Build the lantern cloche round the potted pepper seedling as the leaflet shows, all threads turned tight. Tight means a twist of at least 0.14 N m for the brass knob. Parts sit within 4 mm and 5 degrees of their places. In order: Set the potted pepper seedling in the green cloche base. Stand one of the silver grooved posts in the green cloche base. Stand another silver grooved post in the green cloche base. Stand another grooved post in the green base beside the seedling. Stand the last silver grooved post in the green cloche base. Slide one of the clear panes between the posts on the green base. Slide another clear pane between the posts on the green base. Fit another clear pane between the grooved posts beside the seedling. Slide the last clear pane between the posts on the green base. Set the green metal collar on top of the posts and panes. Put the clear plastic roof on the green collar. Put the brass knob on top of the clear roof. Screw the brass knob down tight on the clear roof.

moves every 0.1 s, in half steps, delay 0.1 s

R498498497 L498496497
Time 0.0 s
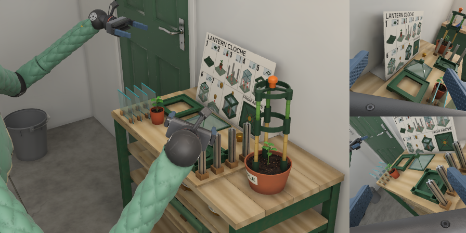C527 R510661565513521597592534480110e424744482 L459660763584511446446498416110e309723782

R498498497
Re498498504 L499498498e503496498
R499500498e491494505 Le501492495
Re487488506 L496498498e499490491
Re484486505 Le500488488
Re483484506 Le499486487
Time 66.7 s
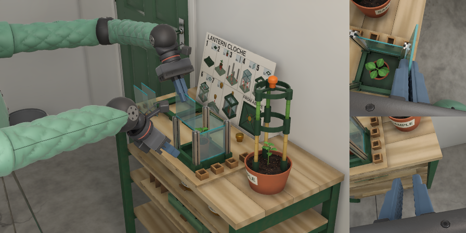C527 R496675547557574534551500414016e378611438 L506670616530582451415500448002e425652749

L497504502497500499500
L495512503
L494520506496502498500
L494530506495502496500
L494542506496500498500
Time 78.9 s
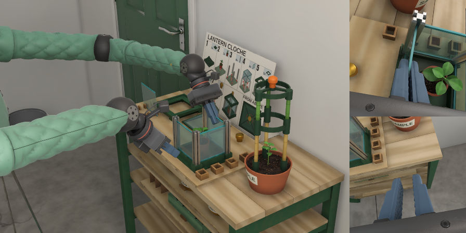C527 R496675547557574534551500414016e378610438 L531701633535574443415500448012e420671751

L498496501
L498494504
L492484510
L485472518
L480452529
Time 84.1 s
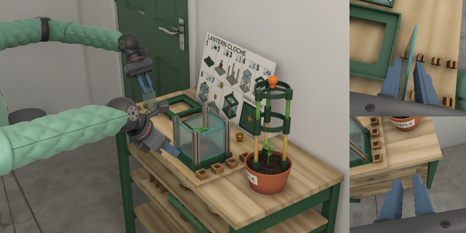C527 R496675547557574534551500414016e378611438 L469708713535579449415504448009e344667810

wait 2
L497494499
L497482499
L496466498e512484500
L499452491500496500500
L505444481500492500500
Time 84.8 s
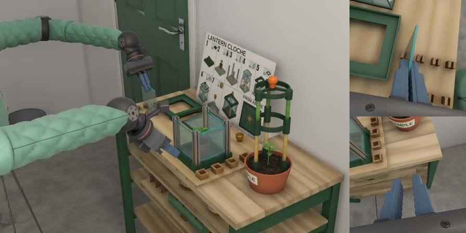C527 R496675547557574534551500414016e378610438 L469703713535579450415505448002e344664810

L519444465498482501500
L529450452498472501500
L533460443498466501500
L531466444500464500500
L533466443500462500500
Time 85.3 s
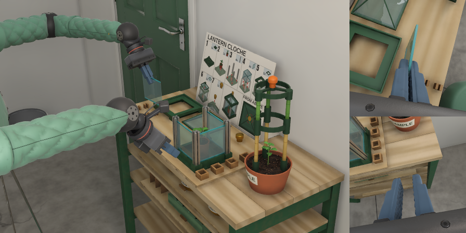C527 R497675547557574534551500414016e378611438 L475692702544579457428503431002e358662806

L531466444498462501500
L533468443498462501500e583498459
L533468443500462500500e587494454
L533468443500464500500e590492448
L532470441498462501500
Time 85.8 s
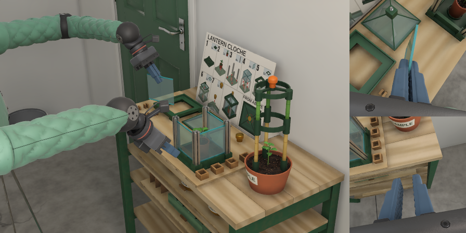C527 R496675547557574534551500414016e378610438 L485684687555579474455502411002e378661796

L531468444498462501500
L530470445498464501500
L530468445500464500500
L531468444500462500500
L530468442500462500500e587482419
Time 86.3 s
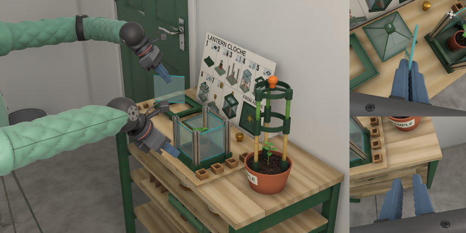C527 R496675547557574534551500414016e378610438 L494677672560580493486501401002e400658780

L528470443498464501500e581476418
L528468443498462501500e580478412
L530468445498462501500
L527468444500464500500
L527470444500464500500
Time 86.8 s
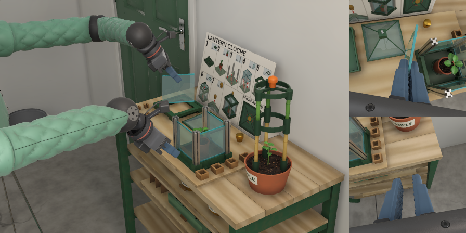C527 R496675547557574534551500414016e378611438 L502669657558581512520500402002e419652759

L525474445500464500500e559448413
L524478448498464501500e552420419
L522484452498470501500e542416427
L517496459498478501500e532438436
L510510475500486500500e521464454
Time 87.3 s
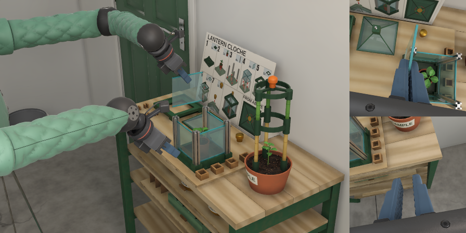C527 R496675547557574534551500414016e378610438 L509665643551581528548500412002e430636741

L504516488e513478471
L499514498e507494484
Le504500491
L497498502
hold
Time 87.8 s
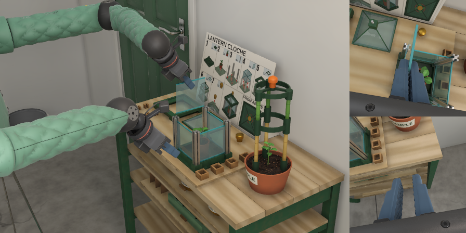C527 R496675547557574534551500414016e378611438 L511669640550581530552500414002e431632739

hold
hold
L498502501
L498506501
L498506501
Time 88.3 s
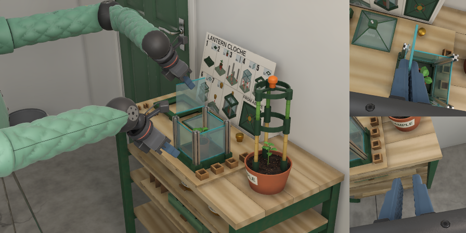C527 R496675547557574534551500414016e378611438 L511669640550581530551500414002e431633739

L498502501
L499500503
L501500502
L499500503
L498500501
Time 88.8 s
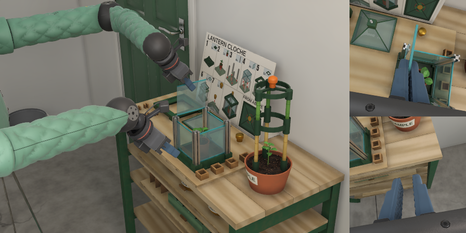C527 R496675547557574534551500414016e378611438 L512671640550581530551500414002e431634739

L497504502499500498500
L496510500501500497500
L493522500502500496500
L492530498504500495500
L492542498502500496500
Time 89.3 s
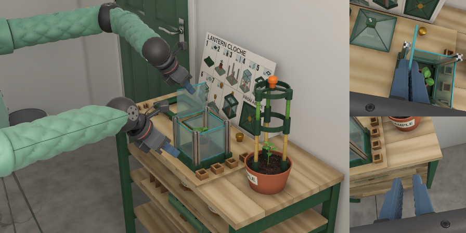C527 R496675547557574534551500414016e378611438 L511675640552580531551500414002e431636739

L495550499501500497500
L496562500
L497566502
L497566502
L497558502
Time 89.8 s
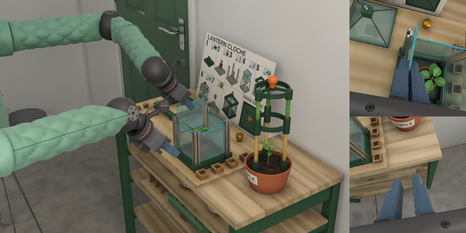C527 R496675547557574534551500414016e378611438 L511691640553579532551500414002e431645739

L497550502
L497538499
L498524501
L496514500
L497504502
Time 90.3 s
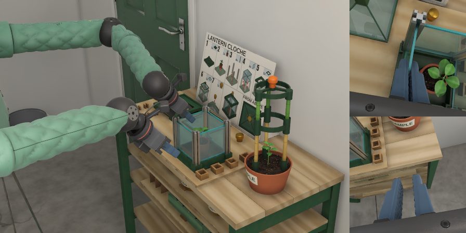C527 R496675547557574534551500414016e378611438 L511701640553579532552500414002e431650738

hold
hold
L498500501500500500514
hold
hold
hold
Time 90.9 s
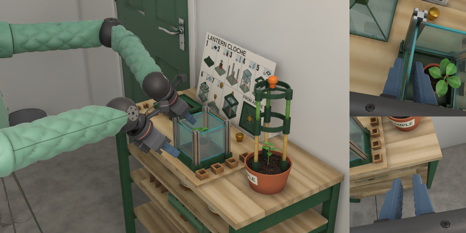C527 R496675547557574534551500414016e378611438 L511702640553579532551500414016e431650738

L492488498
L485478495
L478464490e508482486
L476454487
L477452500500500500530
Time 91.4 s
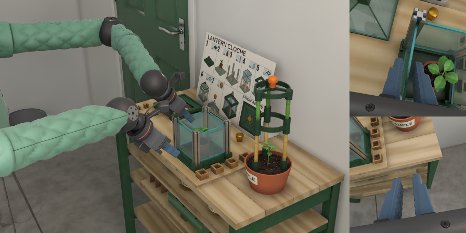C527 R496675547557574534551500414016e378611438 L508697638553579532551500414016e431647738

L478462525502500499500
L480480556501498497500
L483502580501498497500
L484518594
L484530596501500497500
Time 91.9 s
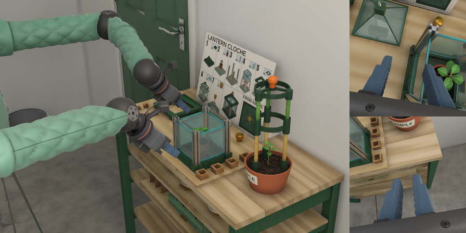C527 R496675547557574534551500414016e378611438 L503692650554578533552500415046e425645751

L485538598502500496500e456516566
L485542598e453512566
L487540597503498498500
L487544597
L487544597502498496500
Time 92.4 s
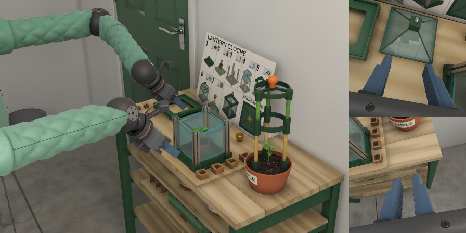C527 R496675547558574534551500414016e378610438 L500703675555576534553500415046e411649770

L488546596
L493546589e452518548
L500542573502500499500e464516533
L504534553e480512517
L508528533
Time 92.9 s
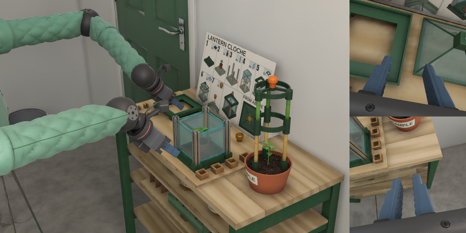C527 R496675547558574534551500414016e378610438 L499713695556575535553500415046e400652781

L508514516
hold
hold
hold
hold
hold
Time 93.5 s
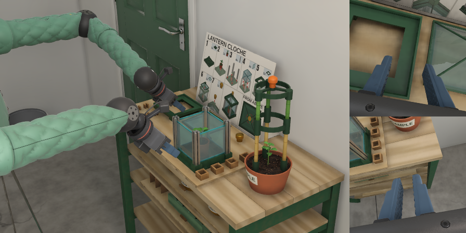C527 R496675547557574534551500414016e378610438 L500718699556575536553501415046e398654782

L498496501
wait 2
L506506506
L514518512499500498500
L524530516
L529536520
L524532516
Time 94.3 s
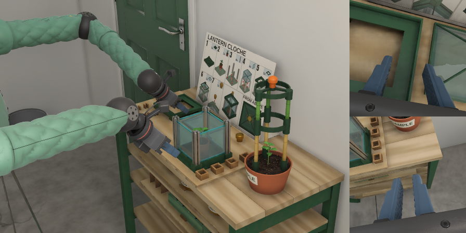C527 R496675547557574534551500414016e378610438 L505724702557574536553500415046e399657781

L516522514
L507508508
hold
hold
L498498501502500499460
L498498501502500499460
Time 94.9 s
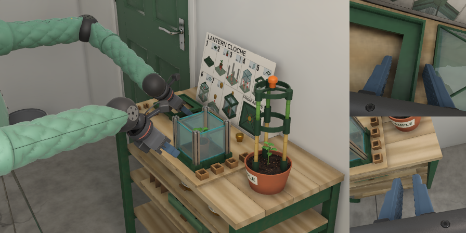C527 R496675547557574534551500414016e378610438 L507727704557574535553500415046e399659781

L497498499500500500460
L497496502500500500460
hold
L498496501
L497494499
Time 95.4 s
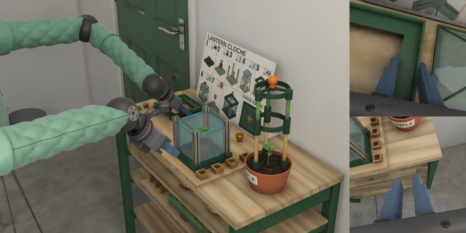C527 R496675547557574534551500414016e378610438 L507727704557574536553501415028e399659781

L497482499e509488495
L498466497
L500446481500500500500
L500436462
L503430440
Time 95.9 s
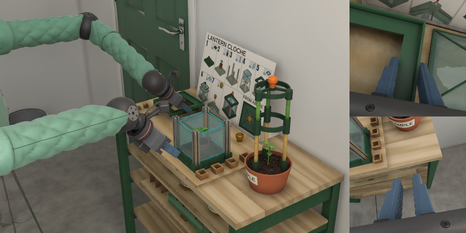C527 R496675547557574534551500414016e378610438 L508720701557574536553500415028e401654780

L507430423e553474449
L507434411e558474441
L509438410e558478437
L507438411e557478432
L507440411500502500500
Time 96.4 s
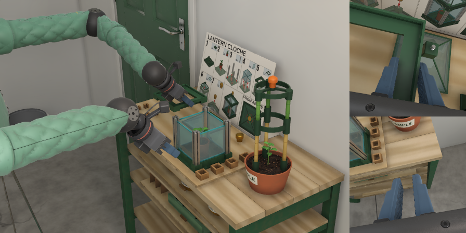C527 R497675547557574534551500414016e378610438 L510704680557574536553500415028e414647766

L507440411
L509440408
L512444408
L517448408e552476412
L522456405
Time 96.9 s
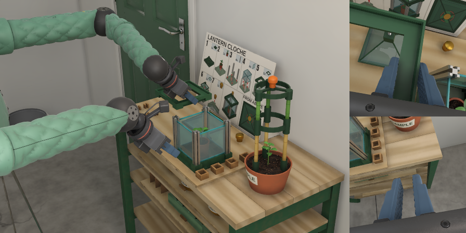C527 R496675547557574534551500414016e378610438 L513691659557574535553500415028e424643753

L526466404502502499500
L528476399
L527482402
L528486399
L527490402
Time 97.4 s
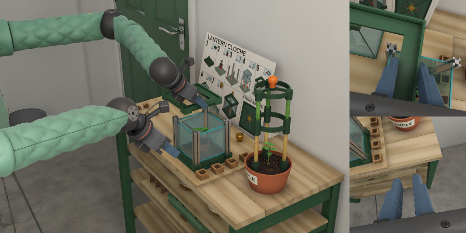C527 R496675547557574534551500414016e378611438 L521684631557574535552500415028e437639724

L524500415
L518510430
L508518460
L501520483
L499512498
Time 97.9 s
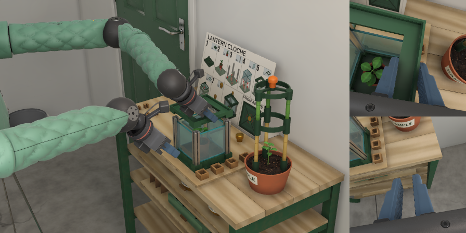C527 R496675547557574534551500414016e378611439 L527686613557574535552500415028e441641709

hold
L496496500
hold
hold
hold
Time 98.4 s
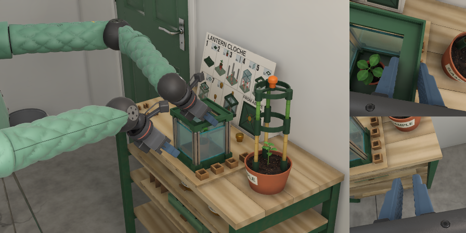C527 R496675547557574534551500414016e378611438 L527688613558574535552500414028e441642709

L498496504
hold
hold
hold
L497504502
L497512502
